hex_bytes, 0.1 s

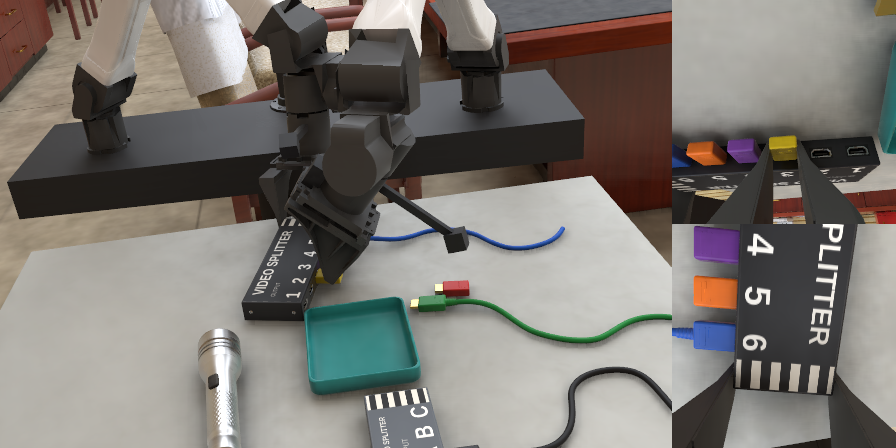R -93 493 940, -4 98 -18, -98 -1 19, 70. L -58 491 814, -60 79 13, -19 2 -98, 19. Camera 513, -5 47 88, 99 11 0

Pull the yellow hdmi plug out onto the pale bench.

800800800800800800346800800800800800800E0D
